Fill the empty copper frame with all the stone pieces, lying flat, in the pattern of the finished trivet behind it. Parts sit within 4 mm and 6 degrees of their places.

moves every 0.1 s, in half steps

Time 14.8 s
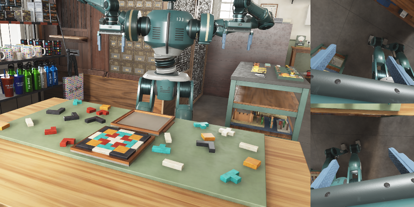C517 R446534587499600500401499511110e398462642 L601524577500600500401500511110e653485628

hold
B500501498
B501504493
B503508487
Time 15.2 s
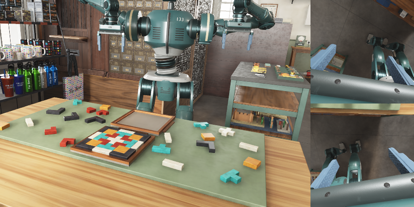C517 R445534587500600500401500512110e398462643 L601523576500600500401500512110e654485627

B505512480
B506516473
B507520467
B508523461
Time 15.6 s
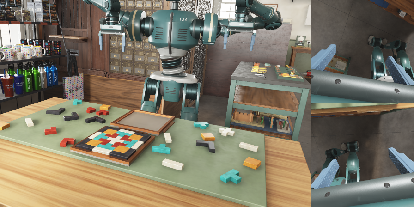C517 R447534591500600500402500521110e404462649 L601523565500600500402500521110e657485614

B510526456
B511529451
B512531446
B513533442
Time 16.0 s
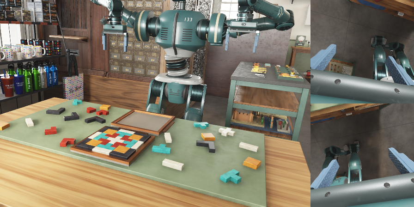C517 R449534596500600500406500534110e415463660 L598524550500600500406500533110e661485589

B514535440
B515537437
B515537436
B516538435
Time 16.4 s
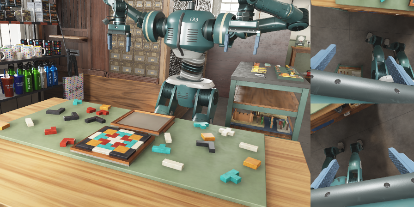C517 R454534603500600500415500553110e432463671 L590524527500600501415500552110e660485556

B516538435
B515538434
B515537435
B514535438
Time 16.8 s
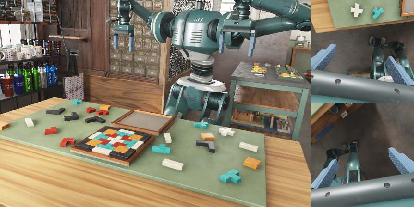C517 R459534607500600501425499566110e451463680 L580524510500600501425500566110e653485522

B514534441
B513533443
B512531447
B511528452
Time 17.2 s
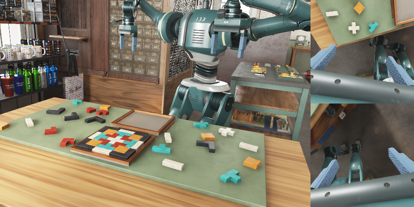C517 R465534612500600501439499579110e469463684 L566524493500600500439500579110e641485494

B510525457
B508522462
B507519468
B505515474
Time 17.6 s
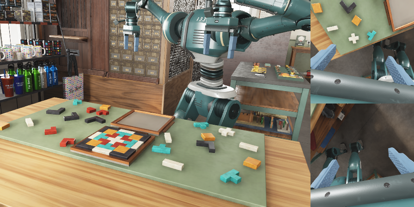C517 R469534613500600501448499585110e482463685 L556524484500600500448500585110e630485476

B504511481
B502507488
B501504495
hold
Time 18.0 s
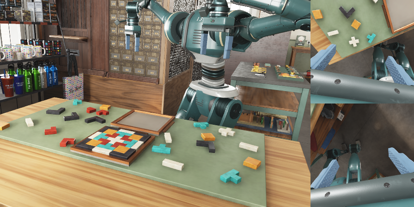C517 R470534614500600501451499587110e487462685 L554524482500600500451500587110e626485470

hold
hold
hold
hold
L506514487500488500460e507526497
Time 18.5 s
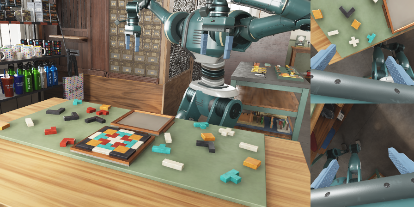C517 R470534614500600501451499587110e486462685 L554524482500600500450500587110e626485471

L511530475500476500460e517518505
L515542464500464500460e533468528
L520552455500454500460e540444540
L526560448500448500461e532454536
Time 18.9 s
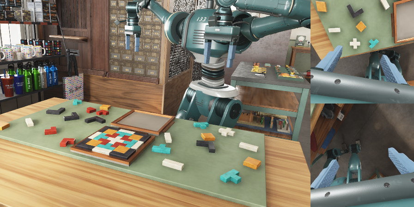C517 R470534614500600501451500587110e486463685 L557532475500600500430500572080e632481475

L529570440500440500500
L533582431500432500500
L534586427500428500500
L536586425498426500500
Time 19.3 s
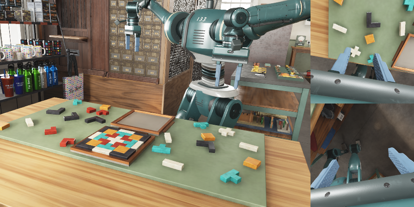C517 R470534614500600501451499587110e486463685 L563549461500600501405500531050e635477479

L536588425498424500500
L534588425500426500500
L532588424500426500500
L534588425498426500500
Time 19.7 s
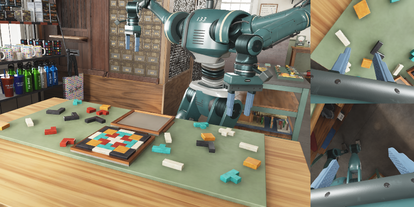C517 R470534614500600501451500587110e487463685 L570565447500600501401500483050e632481475

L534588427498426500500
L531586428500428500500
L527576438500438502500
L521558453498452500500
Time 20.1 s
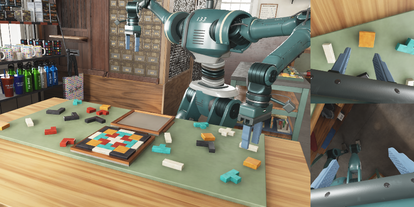C517 R470534614500600501451499587110e486463685 L578586430500600501428500431050e628492470

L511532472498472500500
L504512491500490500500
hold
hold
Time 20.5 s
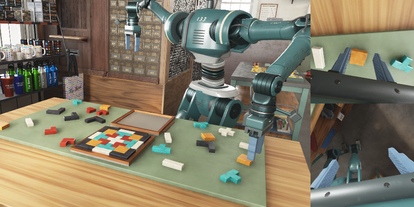C517 R470534614500600501451499587110e486463685 L579590426500600500437500422050e627496469

L498498500
hold
L492494509
L481486525
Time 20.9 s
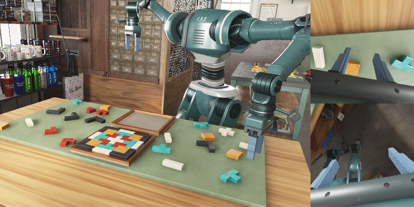C517 R470534614500600501451499587110e486463685 L579590427500600500437500422050e627495469

L471488535498498502500
L469504539
L476514530
L489510516
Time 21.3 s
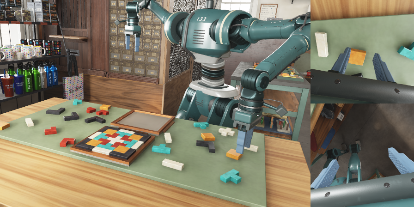C517 R470534614500600501451499587110e486462685 L573589434500600499438499422050e627495469

hold
L500500500
hold
L497496504
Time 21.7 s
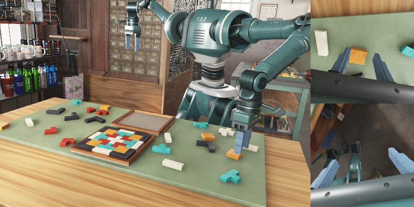C517 R470534614500600501451499587110e486462685 L572590435499600499438499422050e627495469

L492488513
L486490520
L484504523502498498500
L487512516
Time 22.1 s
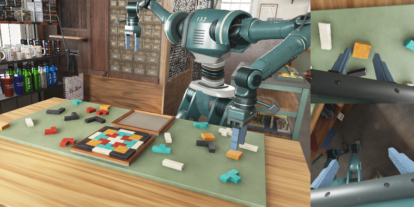C517 R470534614500600501451499587110e486462685 L570589439500600500438500421050e627495469

L492510509
L500502502
hold
hold
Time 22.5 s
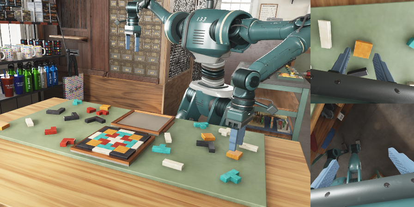C517 R470534614500600501451499587110e486463685 L569590439500600500438500421050e627496469

L500514500
L500526500
L500528500
L500522500498500502486
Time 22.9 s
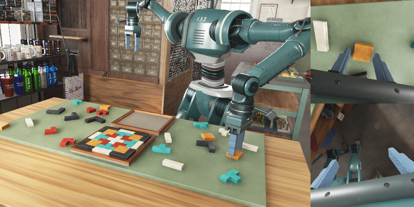C517 R470534614500600501451499587110e486463685 L569594439500600500438500421049e626499468

L500512500
hold
hold
L500498500
L500486500500500500496
